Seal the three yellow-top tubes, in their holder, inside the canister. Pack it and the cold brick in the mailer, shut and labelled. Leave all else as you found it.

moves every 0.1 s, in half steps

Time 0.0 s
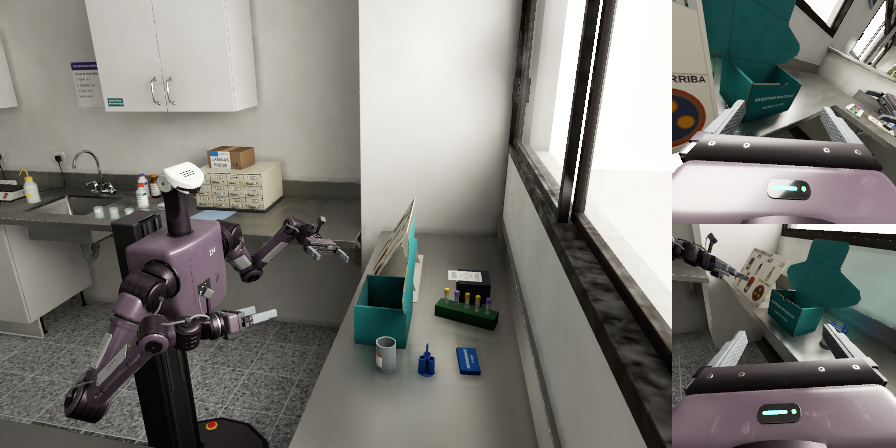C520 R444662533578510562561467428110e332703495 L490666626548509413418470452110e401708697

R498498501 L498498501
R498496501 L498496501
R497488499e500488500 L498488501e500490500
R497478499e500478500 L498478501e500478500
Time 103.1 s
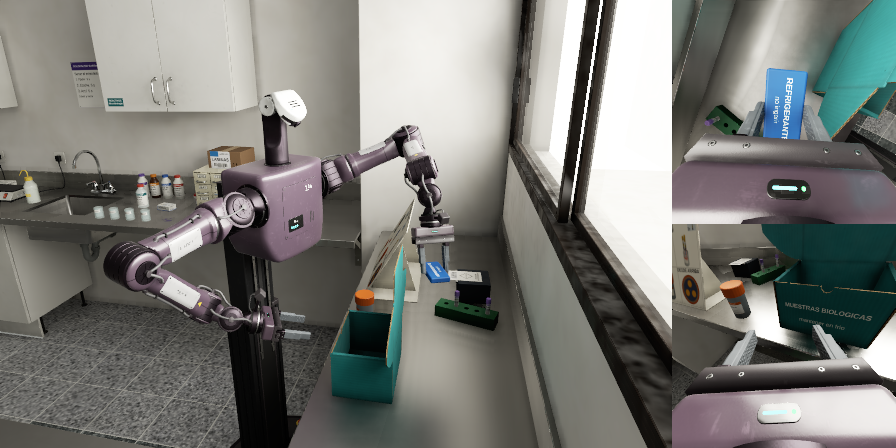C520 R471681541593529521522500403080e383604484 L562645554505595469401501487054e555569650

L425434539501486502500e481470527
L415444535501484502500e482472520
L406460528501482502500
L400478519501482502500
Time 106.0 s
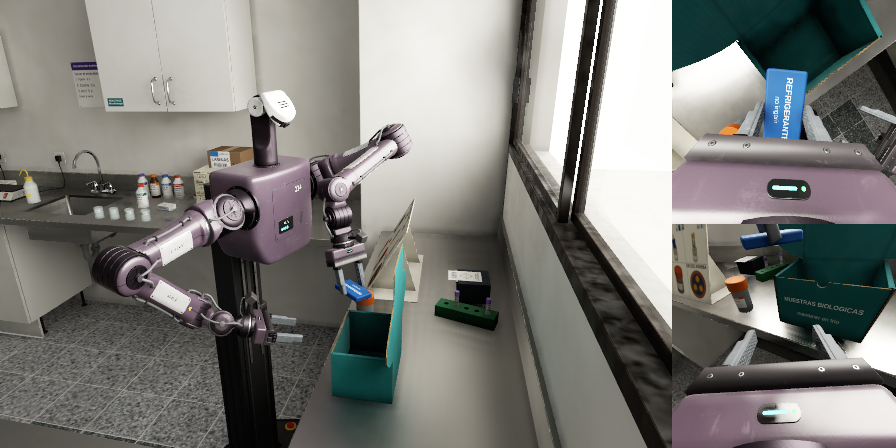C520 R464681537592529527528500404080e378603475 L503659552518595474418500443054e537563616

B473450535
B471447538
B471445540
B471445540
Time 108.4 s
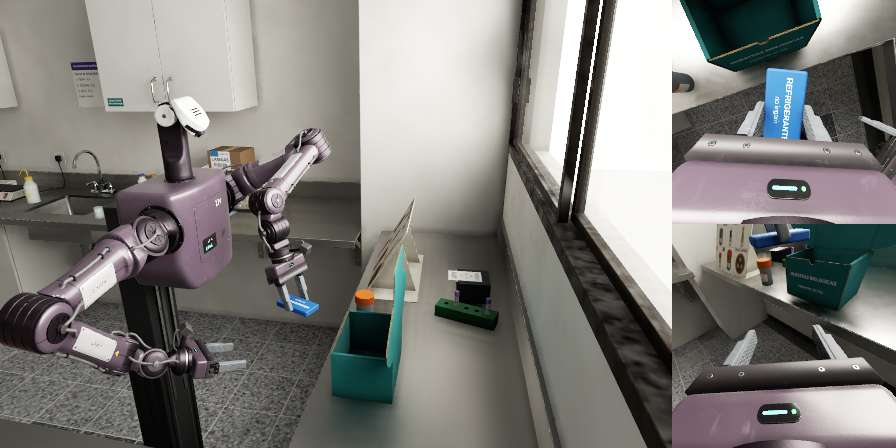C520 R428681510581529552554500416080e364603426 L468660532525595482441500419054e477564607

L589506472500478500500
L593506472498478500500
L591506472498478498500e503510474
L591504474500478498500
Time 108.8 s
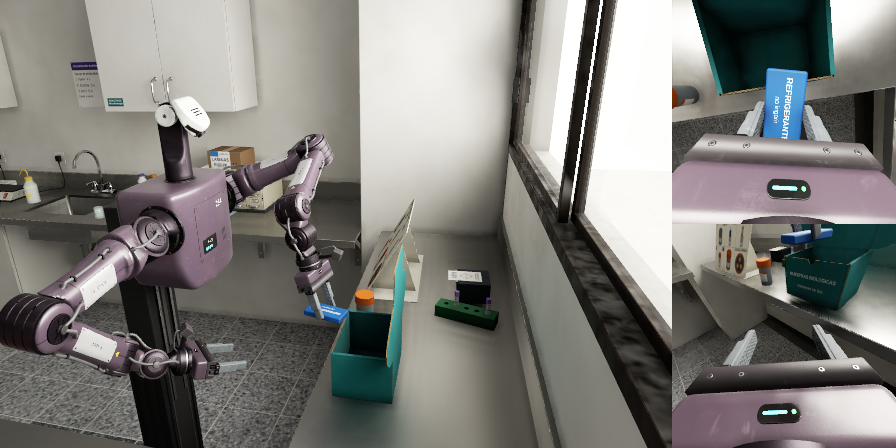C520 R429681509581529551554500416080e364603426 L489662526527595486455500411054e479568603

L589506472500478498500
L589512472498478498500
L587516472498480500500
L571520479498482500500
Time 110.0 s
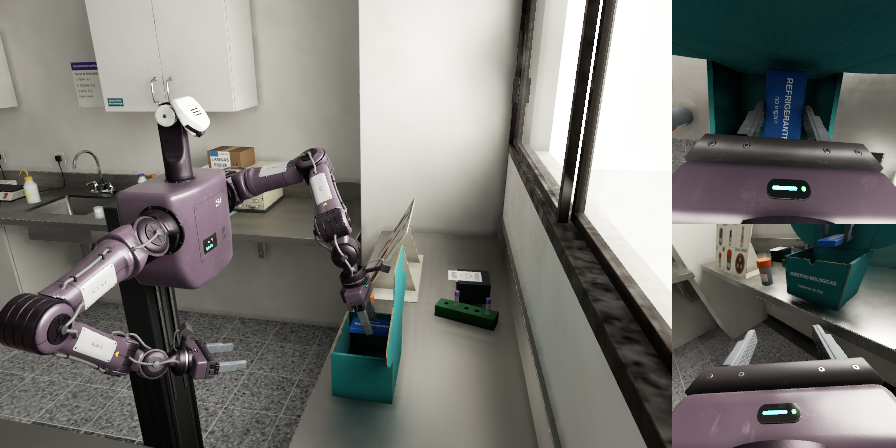C520 R429681510581529552554500416080e364603426 L516667517530595493476500403054e479576589

L498544500
L498568502498500500500
L498580502e505546482
L498586502e501544476
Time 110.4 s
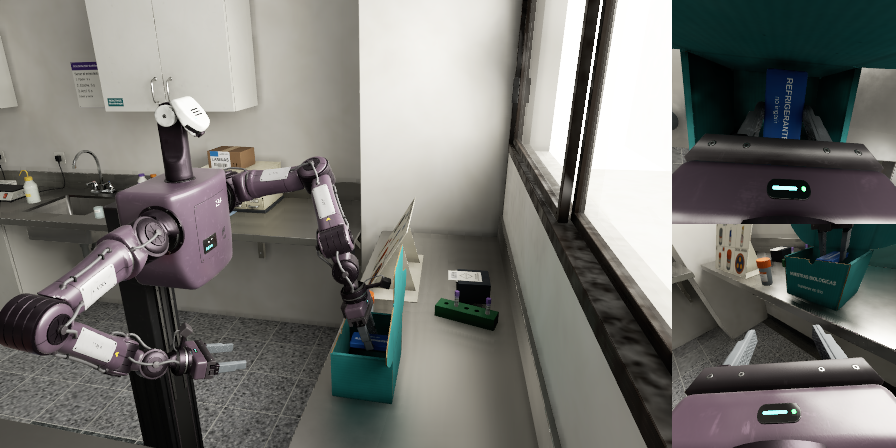C520 R429681509581529552554500416080e364603426 L516679516530595493476500403054e480583587

L498586502e501552480
L496580502e499552480
L498568504e497546480
L498552504500500500500e497540484
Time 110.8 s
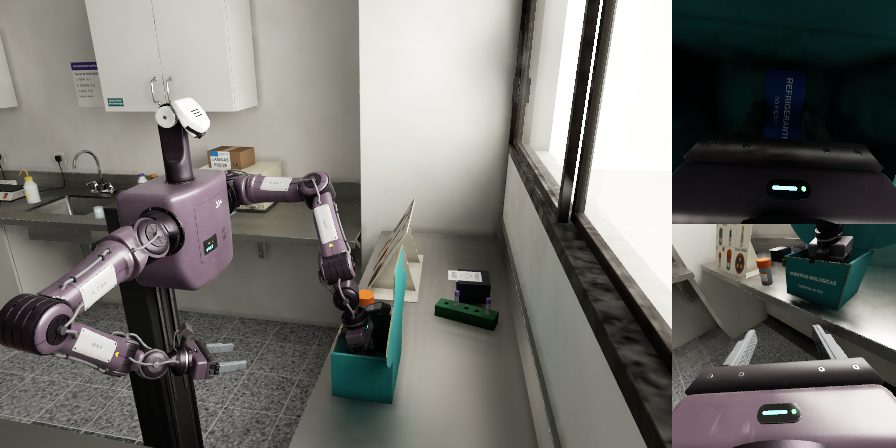C520 R429681510581529552554500416080e364604426 L516699516530595492476500403054e480593583

L498538502
L498524502500500500512
L496510504500500500500
L498500502
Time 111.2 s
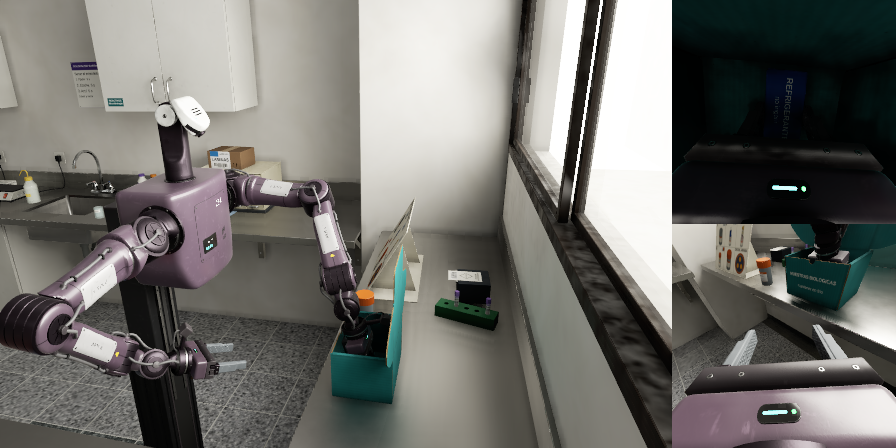C520 R429681509581529552554500416080e364603426 L516705516530595493476500403055e480598582

hold
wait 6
L498498504
hold
hold
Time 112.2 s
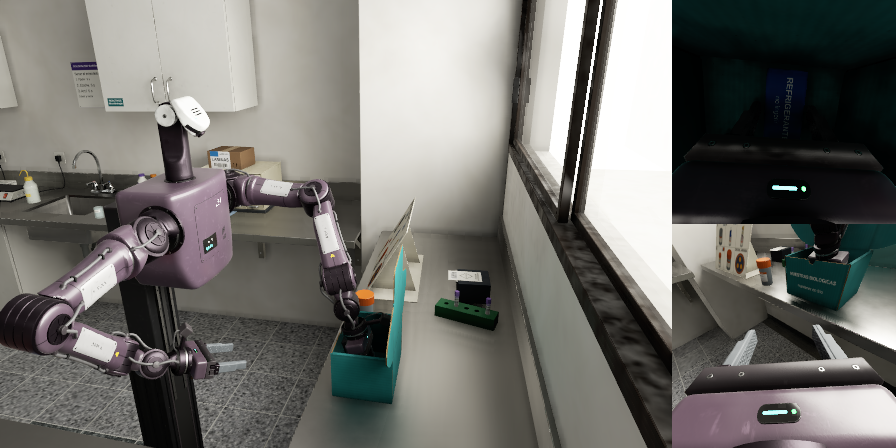C520 R429681509581529552554500416080e364603426 L516705516530595493476500403066e480598582

hold
L498462502
L500426502
L500402504
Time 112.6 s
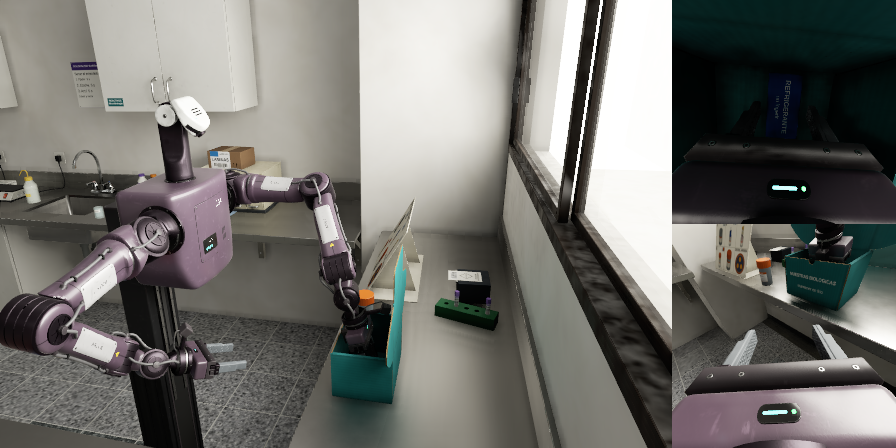C520 R429681509581529552554500416080e364603426 L516695516530595493476500403066e480593584

L496394504
L498390504e495436512
L496394506500500500519e491434516
L489412533498500498500
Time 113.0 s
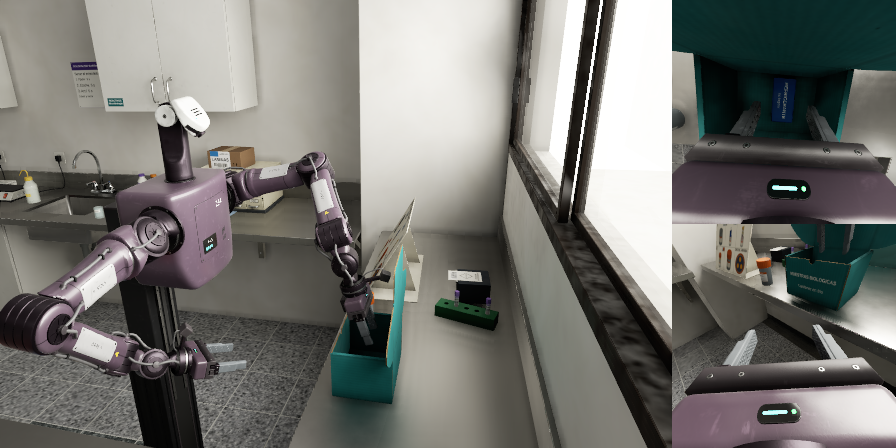C520 R429681509581529552554500416080e364603426 L516672517530595492476499403066e480579589

L483436563498502496500
L484462589498502494500
L487480605498502496500
L491490611
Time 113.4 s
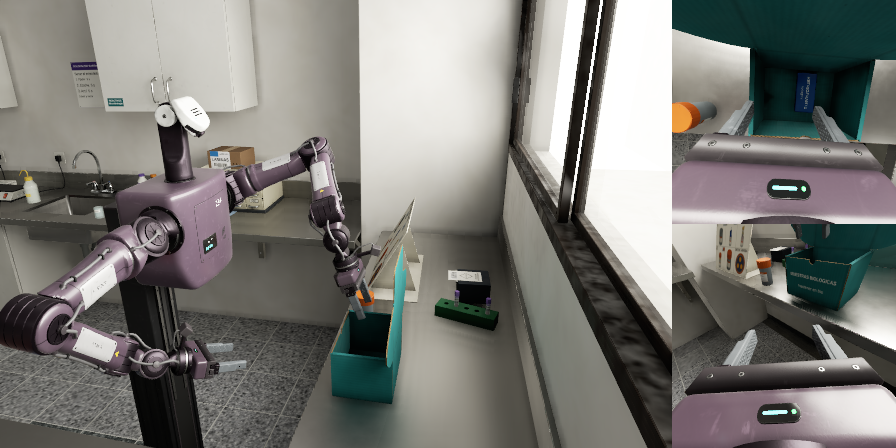C520 R429681510581529552554500416080e364604426 L513664537533594490475498403085e480571609

L495496610500502500500
L497502608500502498500e481496601
L499506608500502498500e473500599
L499510608e467510600
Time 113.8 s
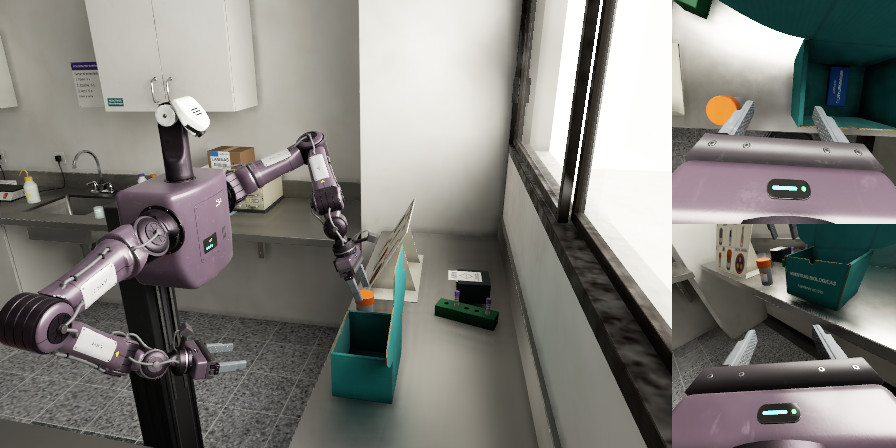C520 R429681509581529552554500416080e364603426 L512665560534593489473498404085e476570632

L497516610500502500500e463524600
L499522608500502498500e457544604
L499528604502502498500
L496528588502502498500
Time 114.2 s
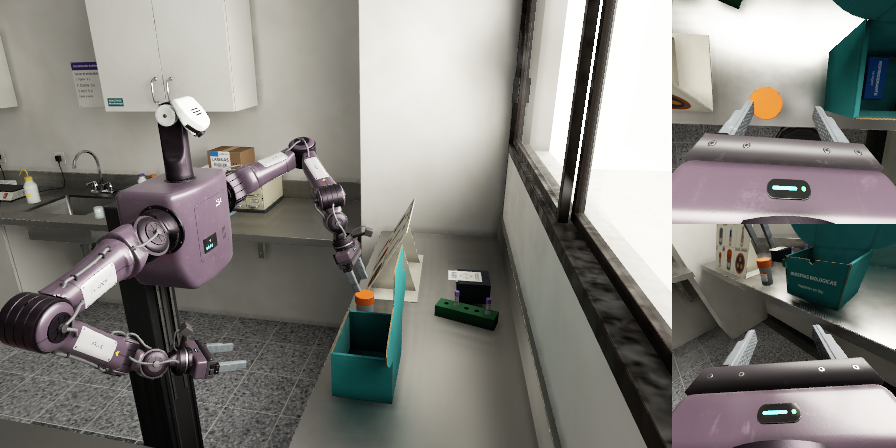C520 R429681510581529552554500416080e364603426 L512670583535593489472499404085e466578654

L497522566e461540556
L498512536e479532529
L499502512
L498498500
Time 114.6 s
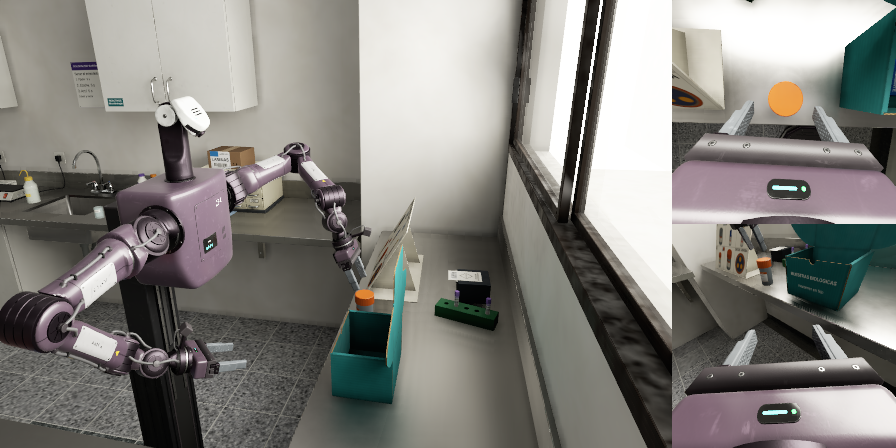C520 R429681510581529551554500416080e364603426 L512673590535593489471499404085e460584662

hold
hold
hold
hold
hold
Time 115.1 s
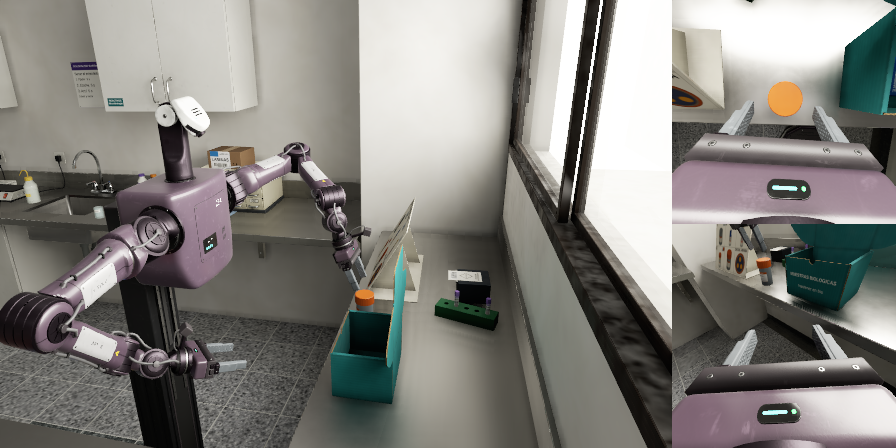C520 R429681510581529552554500416080e364603426 L512673590535593489471499404085e460584662

hold
L502522496500500498500
L508544492502500498500
L512552493
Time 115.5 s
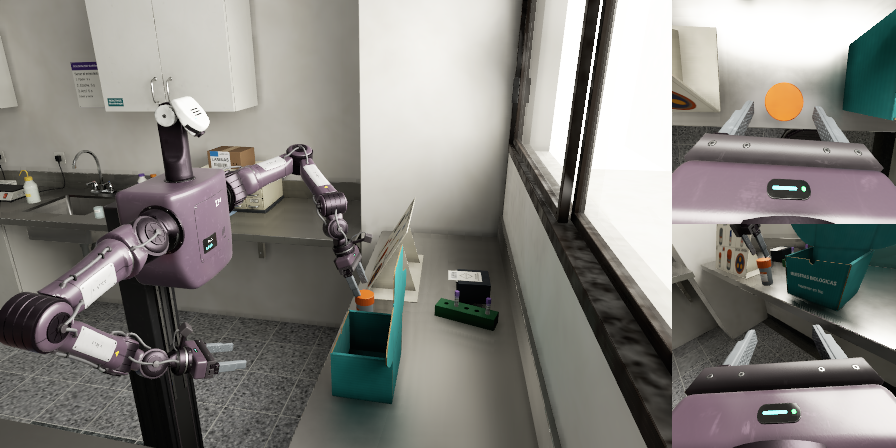C520 R429681510581529552554500416080e364603426 L513679589536593490471500404085e462585660

L514546495
L512536497
L506526498
L502512500
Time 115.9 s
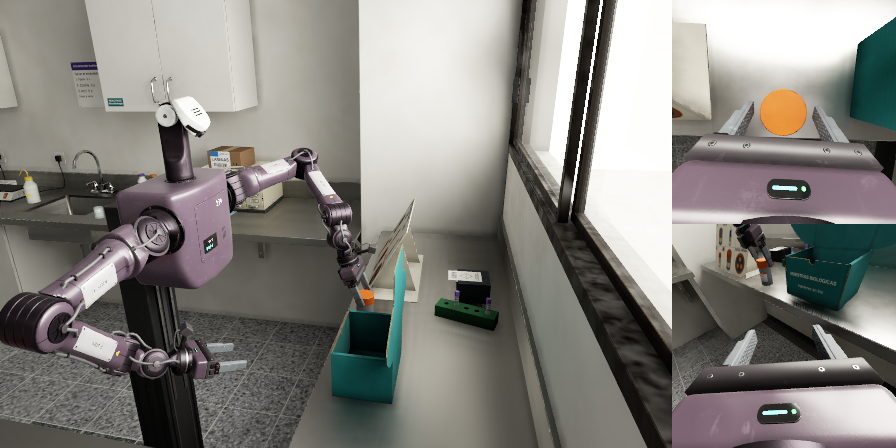C520 R429681510581529552554500416080e364603426 L516686588536593490472500404085e466588657

hold
hold
L498498500500500498460
L498498500500500500460
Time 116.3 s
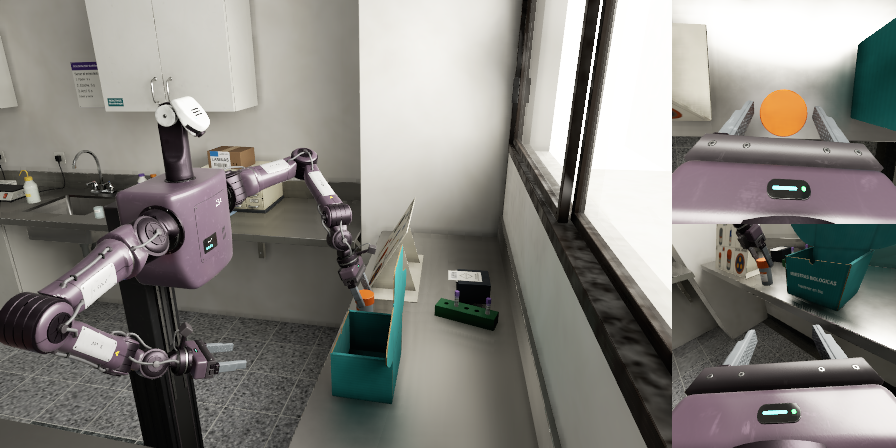C520 R429681510581529552554500416080e364603426 L516686588537592490471501404085e466588657

L498500500500500500460
hold
L498500500500500500460
L498498500498500500460
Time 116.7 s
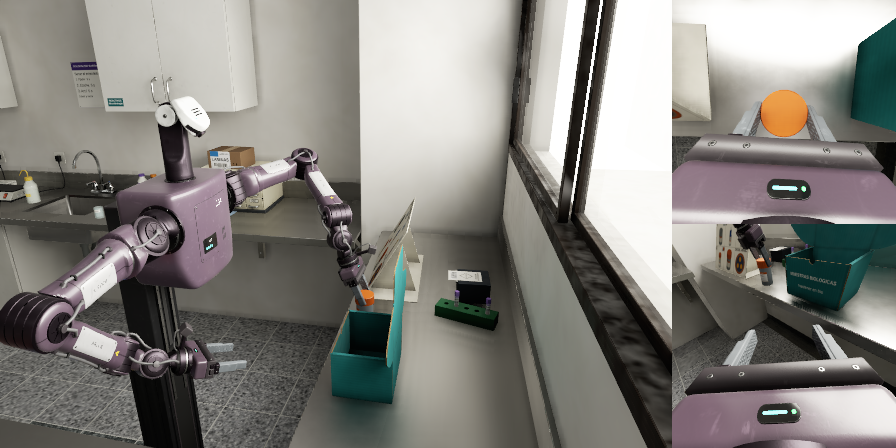C520 R429681510581529552554500416080e364603426 L516687588536593490472501404062e466588657

L498498502498500500490
L498498502500500500490
L498498500500500500490
L498498500
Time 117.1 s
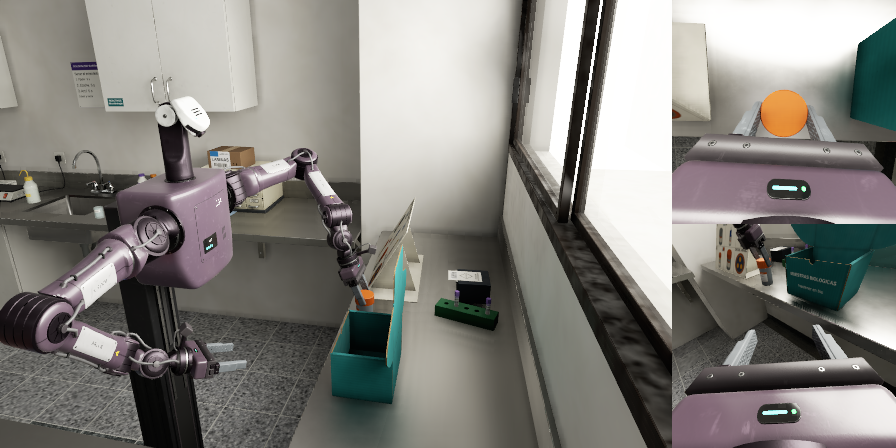C520 R429681510581529552554500416080e364603426 L516687588536593489471500404061e466588657

hold
hold
hold
hold
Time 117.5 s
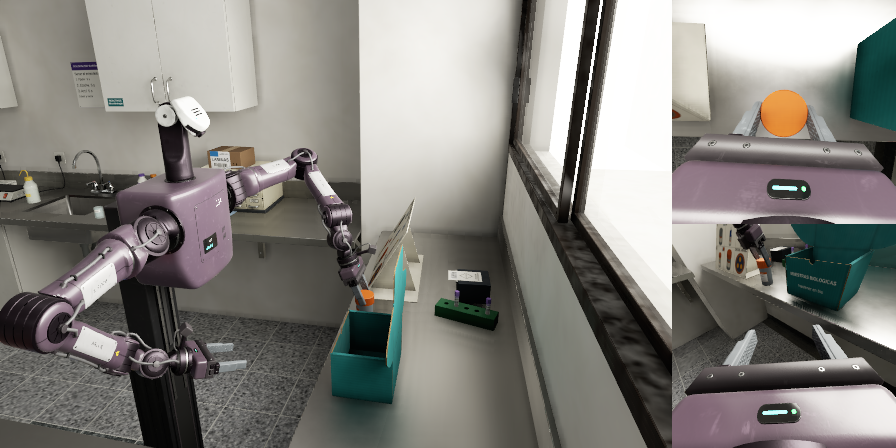C520 R429681510581529552554500416080e364603426 L516687588536593489471500404061e465588657

hold
hold
hold
hold
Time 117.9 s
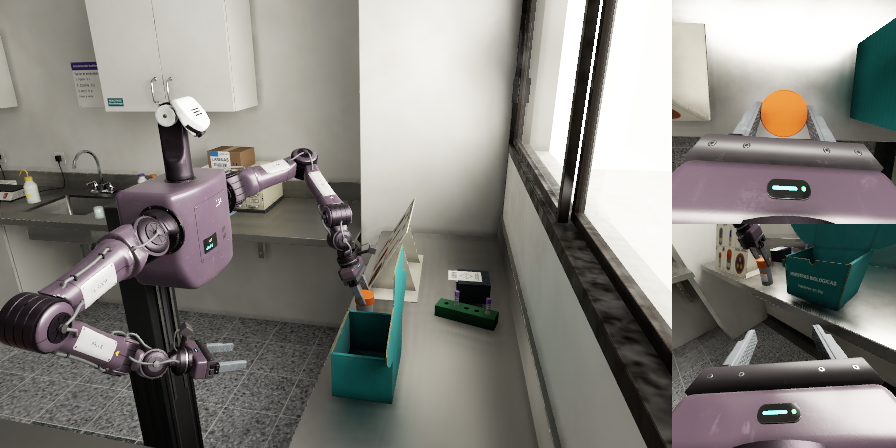C520 R429681510581529552554500416080e364603426 L516687588536593489471500404061e465588657

hold
hold
hold
hold
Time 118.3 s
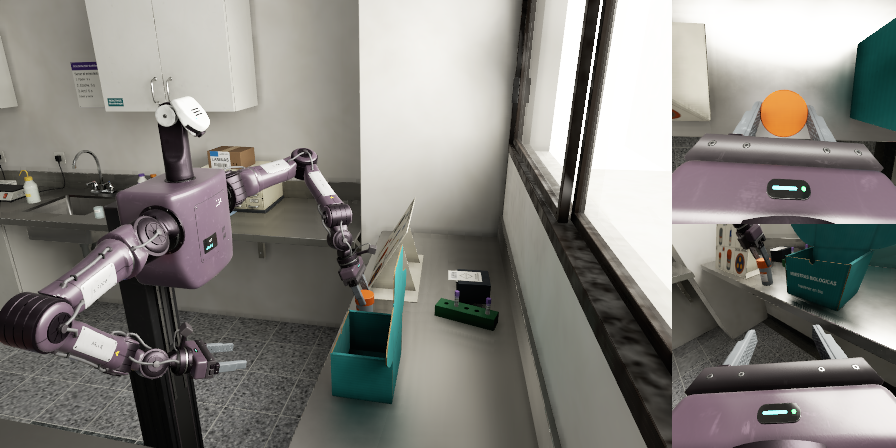C520 R429681510581529552554500416080e364603426 L516687588536593489471500404061e465588657

hold
hold
hold
hold
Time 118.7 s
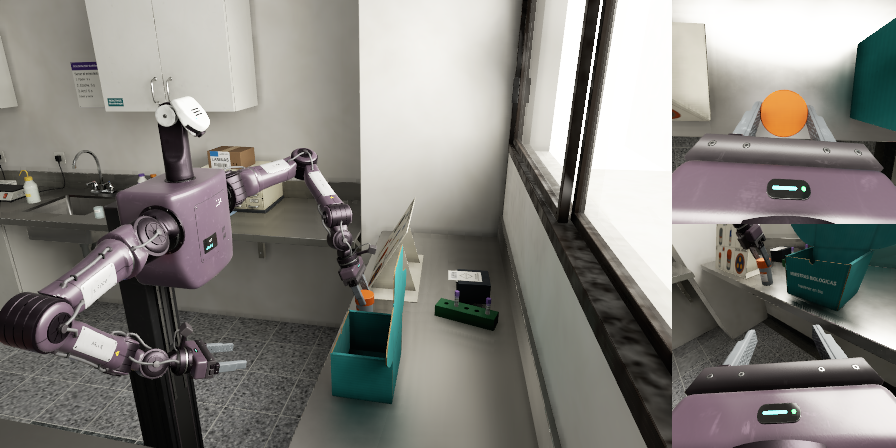C520 R429681510581529552554500416080e364603426 L516687588536593489471500404061e465588657

hold
hold
hold
L498494500
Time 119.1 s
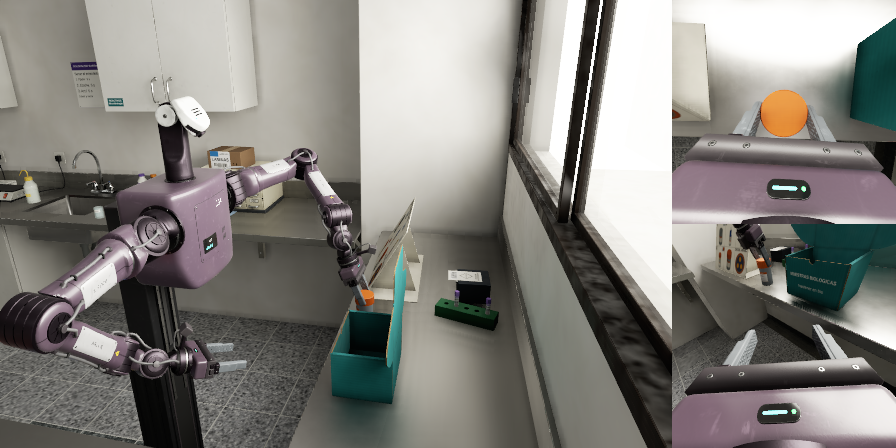C520 R429681510581529552554500416080e364603426 L516687588536593489472500404061e465588657

L498468500
L498438496
L499420480500504500500
L500416458502510500500
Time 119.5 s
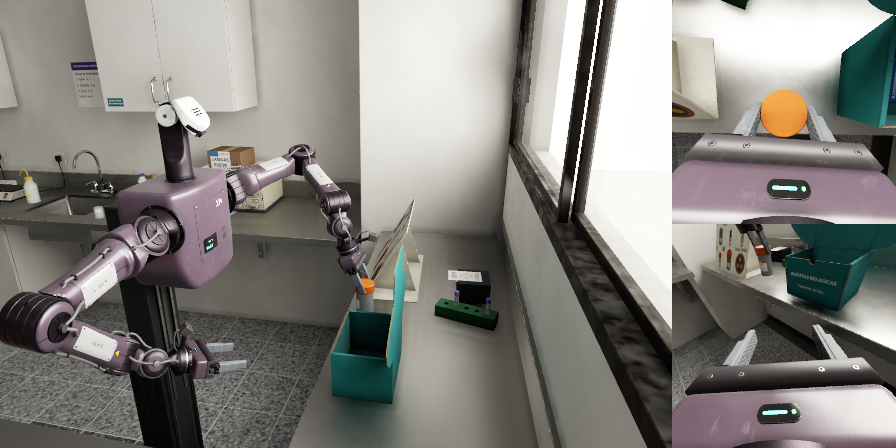C520 R429681510581529552554500416080e364603426 L516673585536592488469500405061e464585658

L503420444502512500500
L505422436500510500500
L503426432500510500500
L501428430500512500500
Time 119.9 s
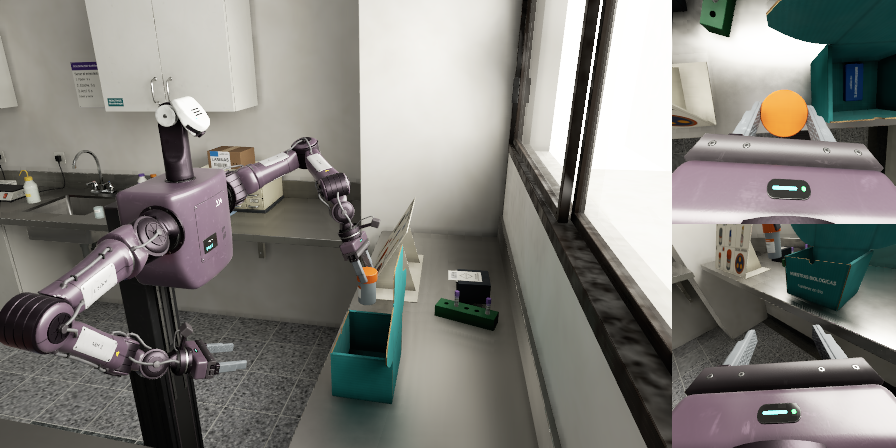C520 R429681510581529552554500416080e364603426 L517657570535593486461501408061e469577650

L501434426498512500500e521462445
L500442422498512498500e521464437
L500456414500512498500e523470429
L498470408500514500500
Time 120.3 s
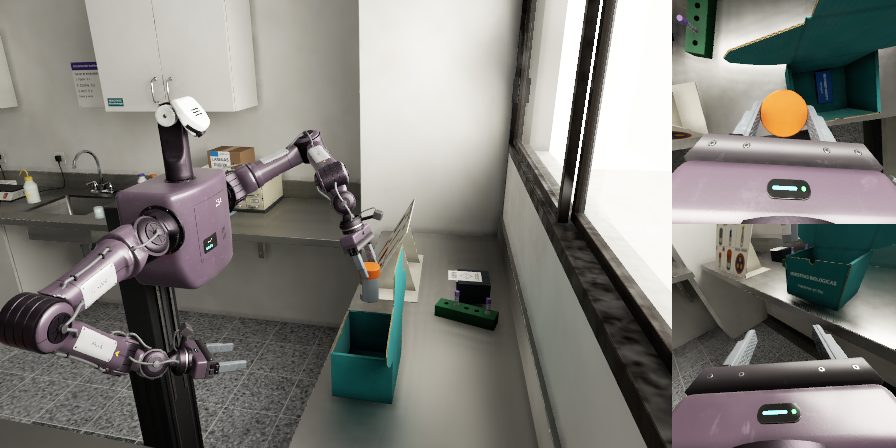C520 R429681510581529552554500416080e364603426 L518646552533593483453500412061e474570636

L498488406500514500500
L496504408498512500500
L494514424498510498500
L496516446498508498500
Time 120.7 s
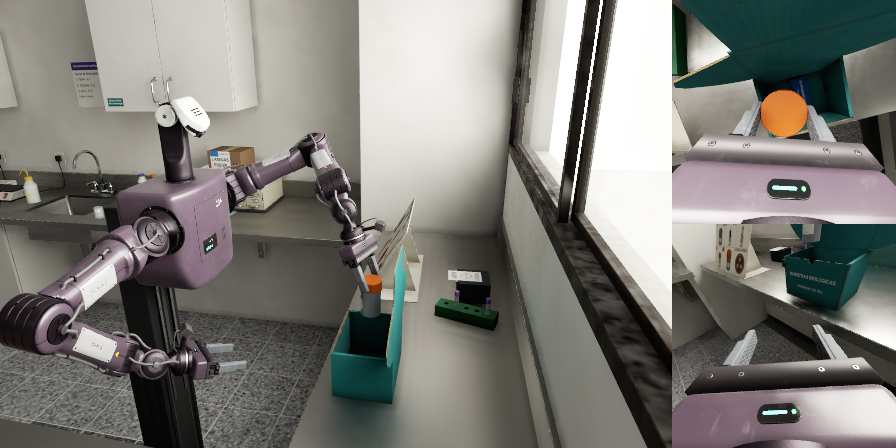C520 R429681509581529552554500416080e364603426 L517647533532593480445500416061e478569620

L497508474
hold
L498496504500500500500
L498498504
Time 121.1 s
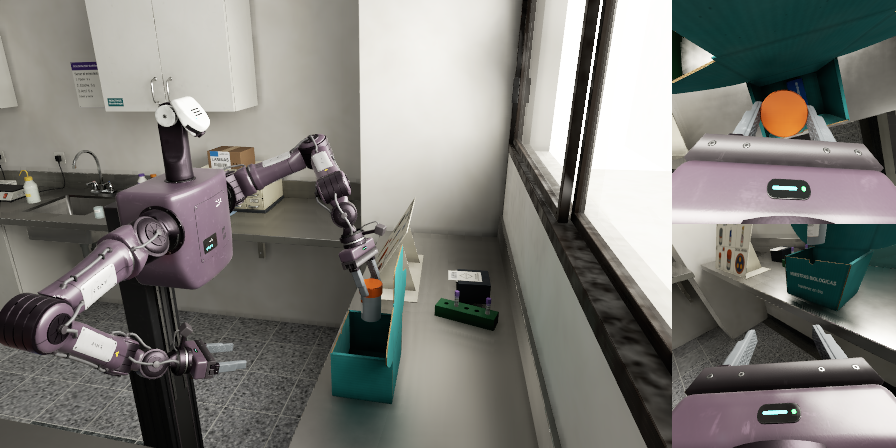C520 R429681510581529552554500416080e364603426 L517648531532592479444500417061e479570617

hold
hold
hold
hold
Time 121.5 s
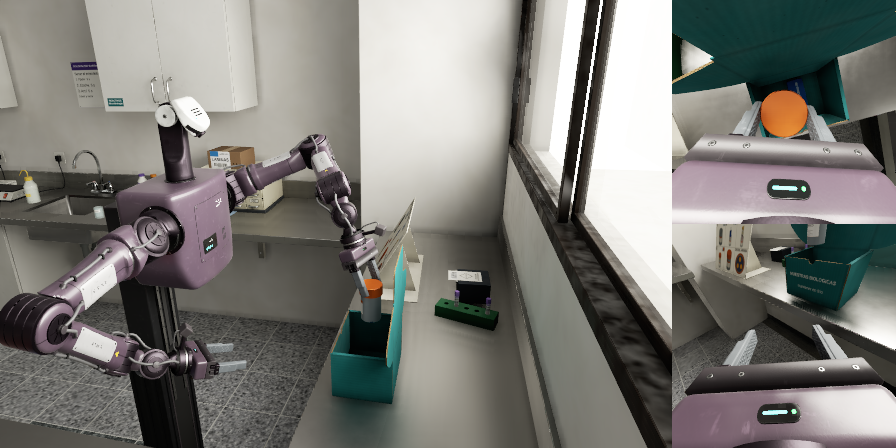C520 R429681509581529552554500416080e364603426 L517648531532593479445500417061e479570616

L498498506
hold
hold
hold
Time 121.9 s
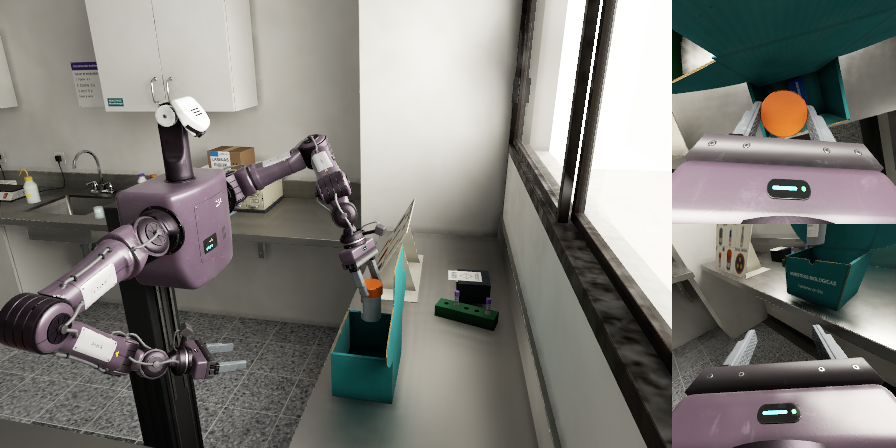C520 R429681510581529552554500416080e364603426 L517648531532593479445500417061e479570617

hold
hold
hold
hold
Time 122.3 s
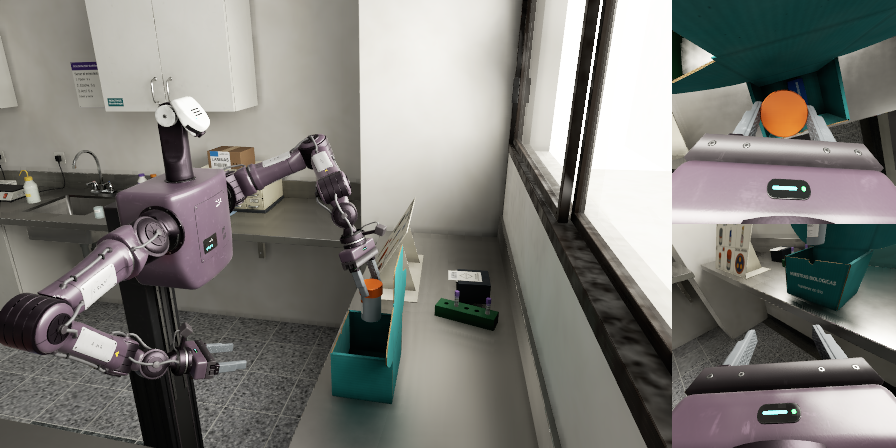C520 R429681509581529552554500416080e364603426 L517648531532593479445500417061e479570617

hold
hold
L498528504
L498558504
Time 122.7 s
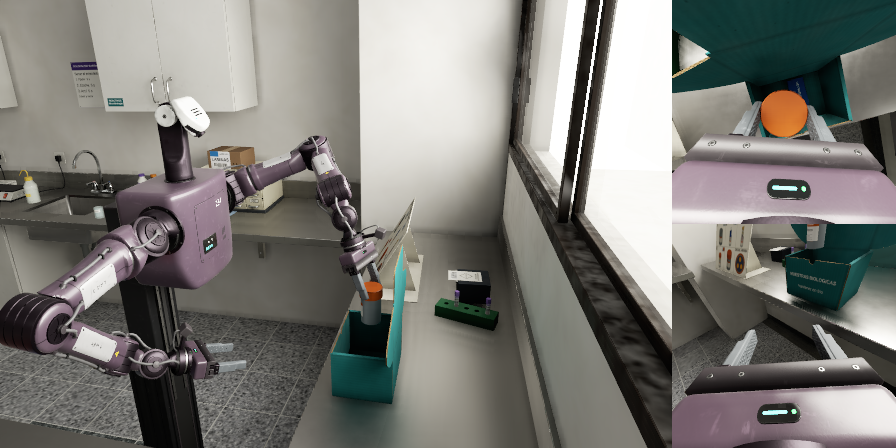C520 R428681509581529552554500416080e364603426 L517651531532593479445500417061e479571616

L498578504e512532491
L500584504
L498588502
L496586502
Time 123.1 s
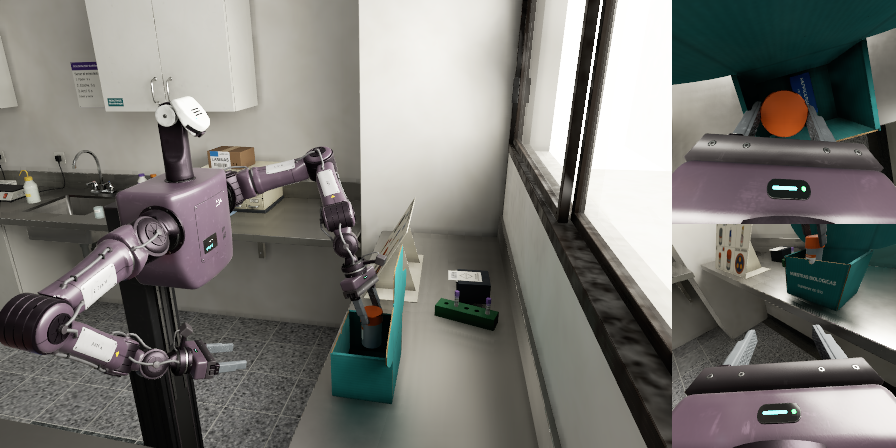C520 R429681509581529552554500416080e364603426 L517672531532593479445500417061e482579614

L496574502
L498560504
L498544504
L498532504500500500511
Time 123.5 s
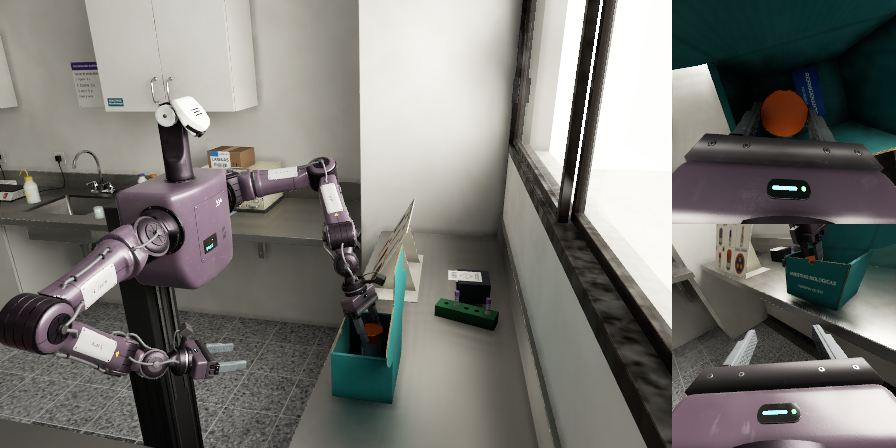C520 R429681509581529552554500416080e364603426 L517685531532593479445500417061e484587612

L498516502
hold
L496500502
hold
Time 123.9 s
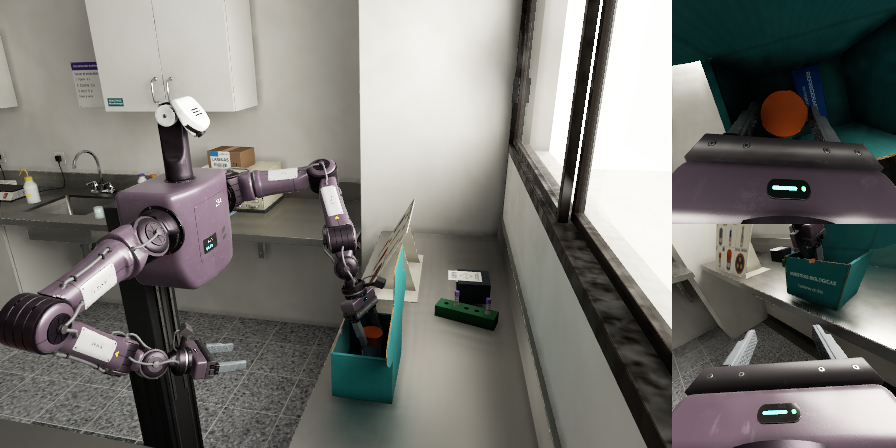C520 R429681509581529552554500416080e364603426 L517686531532593479445500417070e484589612

hold
hold
hold
hold
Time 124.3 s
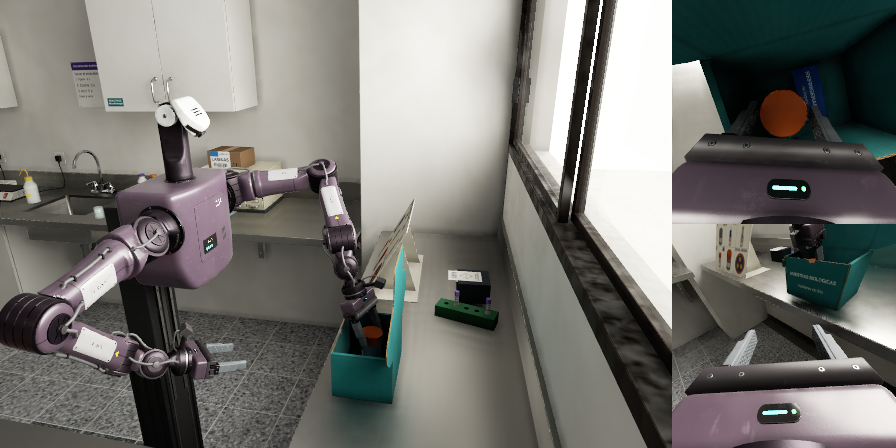C520 R429681509581529552554500416080e364603426 L517686531532593479445500417072e484589612

hold
hold
hold
hold
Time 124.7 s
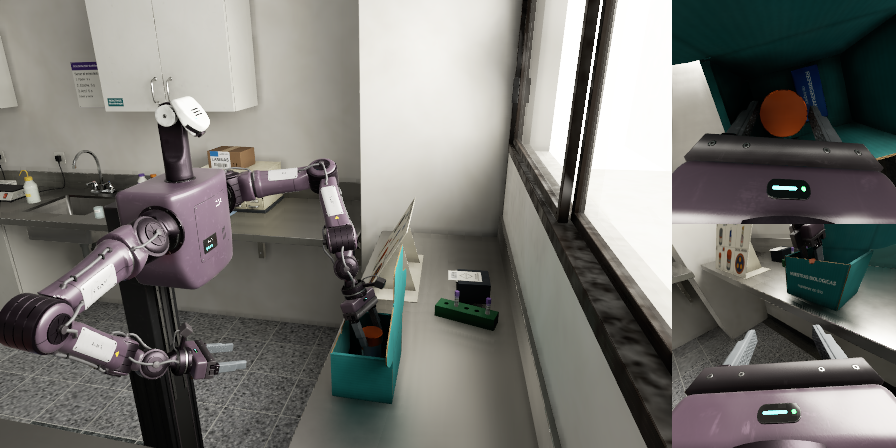C520 R429681509581529552554500416080e364603426 L517686531532593479445500417072e484589612

hold
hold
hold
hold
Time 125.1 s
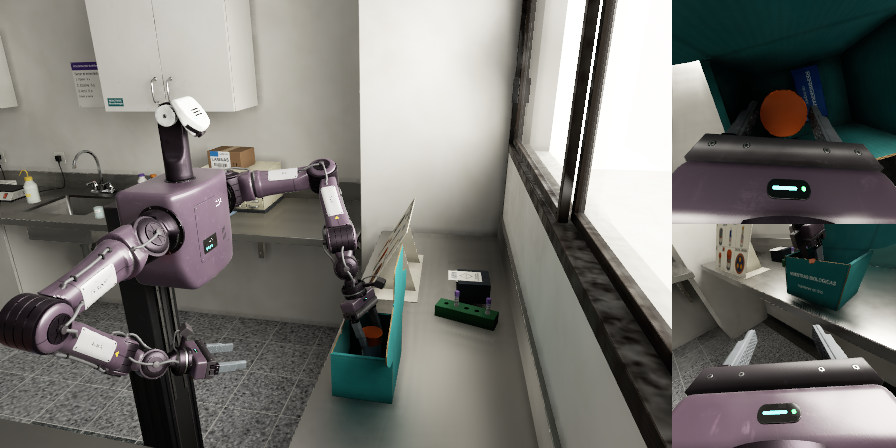C520 R429681509581529552554500416080e364603426 L517686531532593479445500417072e484589612

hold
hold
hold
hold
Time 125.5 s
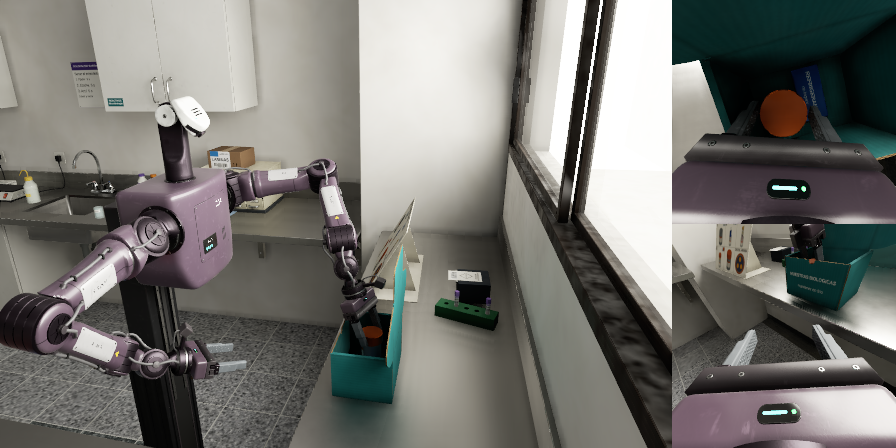C520 R429681509581529552554500416080e364603426 L517686531532593479445500417072e484589612

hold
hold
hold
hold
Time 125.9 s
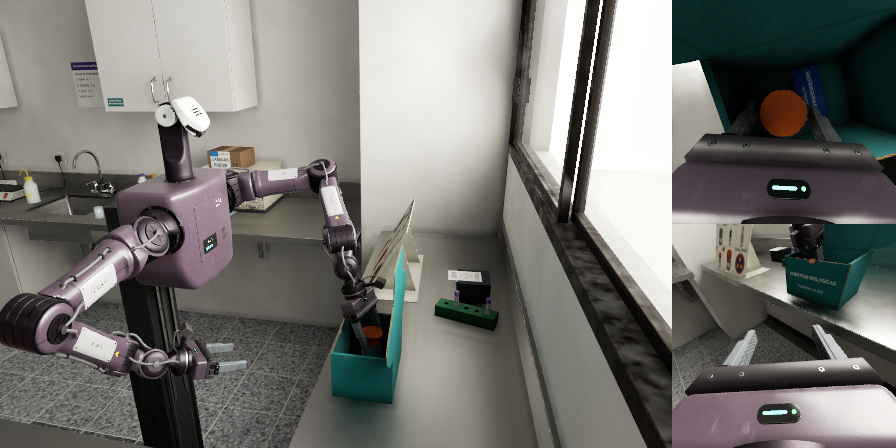C520 R429681509581529552554500416080e364603426 L517686531532593479445500417072e484589612

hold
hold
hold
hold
R525496487496494502460 L498464502
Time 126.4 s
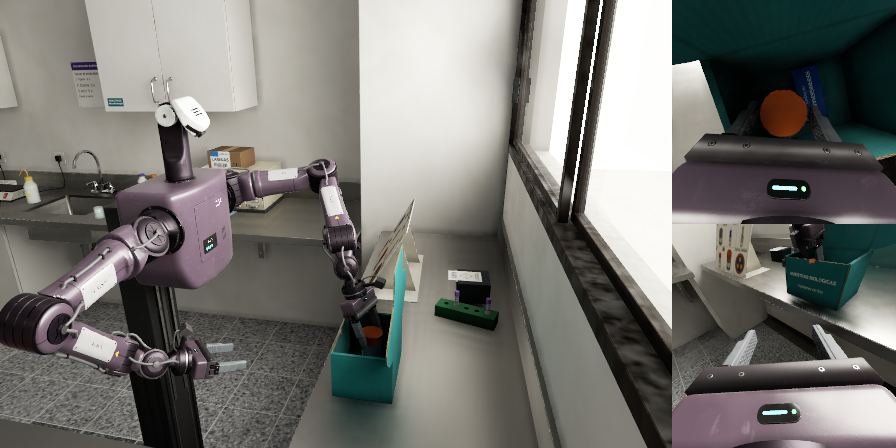C520 R429681509581529552554500416080e364603426 L517686531532593479445500417072e484589612

R555494471492486504460 L498430504500500500460e494460506
R574490461490482506460 L500410508498504500460e491450516
R580488458488480509500 L499410514500510500460e487452529
R584482458484478509460 L499424526500522500500e486462543
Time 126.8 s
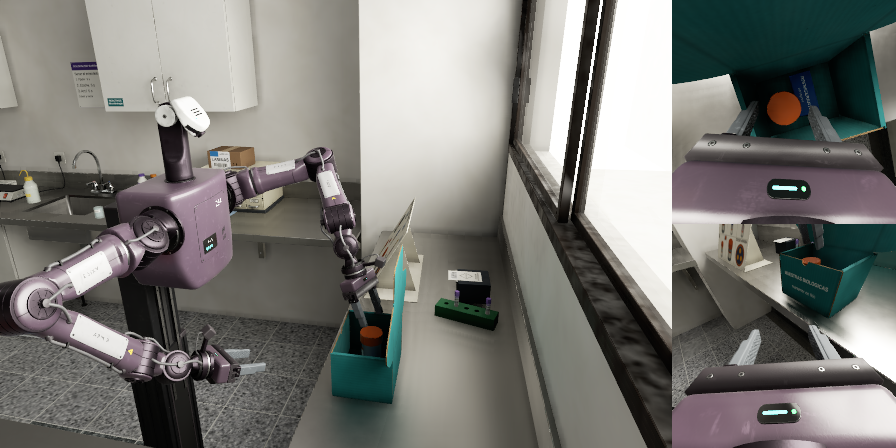C520 R441680503574535558563498422069e360595427 L517671532531592478443500418072e482579617

R584476458482480511468 L500442538500532498500
R582472460481482513500 L504452546500536500469
R578466462481480513500 L508456548500536500500
R576462460481480513500 L512456547500536500500
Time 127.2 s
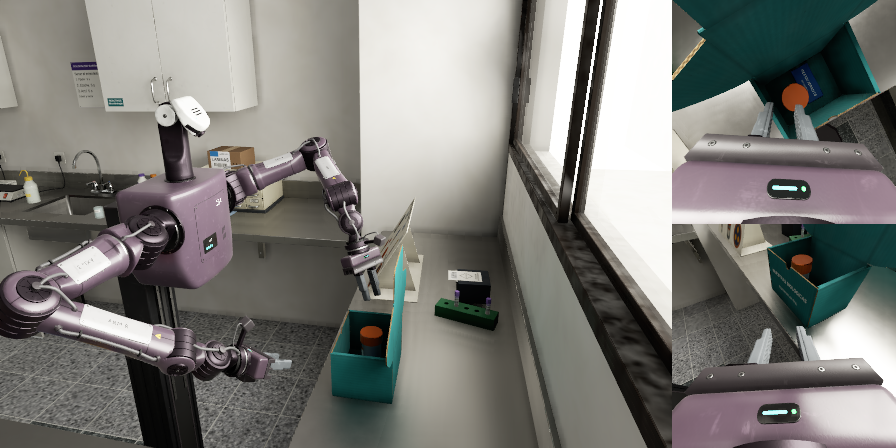C520 R460675493561548563574494433035e362595427 L518659540526592472425501434030e478574630

R576458458481482513500 L514454547502536502500
R574454461479484515500 L520454547502536502500
R570452461479484515500 L524456547500536502500
R568448461479482515500 L528456547500536502500
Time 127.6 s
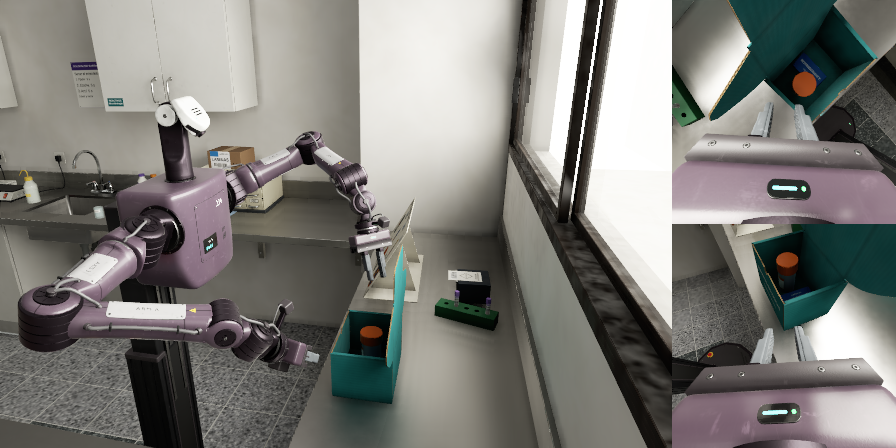C520 R479664483545565561584493446030e375600424 L523648551515593466408500460030e473570638

R568448463479482515500 L530458545500534500500
R568446463479484515500e623496508 L532464543500534500500
R568448463477484515500e629476520 L536468538500536500500
R571448467477482515500e638456532 L538476532500536500500
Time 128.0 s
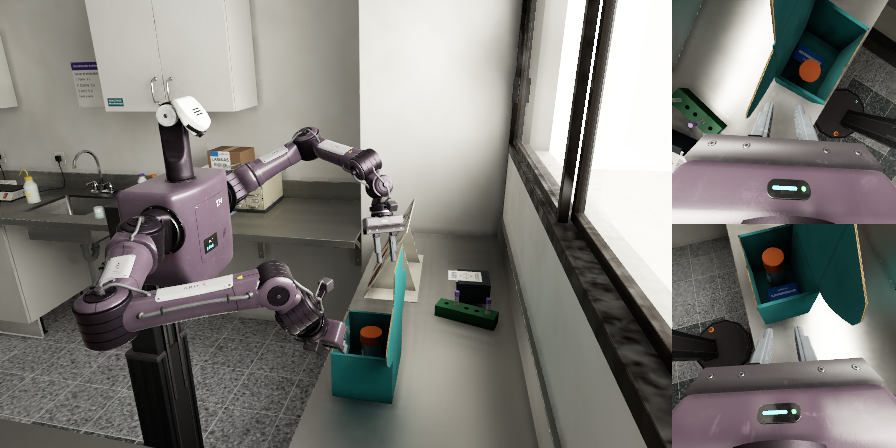C520 R495652474530578555591495458030e399600426 L531640560505593463401500486030e472567638

R571452473477482515500e634432550 L539484528500536500500
R575460479477482515500e633412572 L539494524500536500500
R575468484475484513500e633408598 L539502518500534500500
R570476491476486509500e619424613 L533510513500528500500
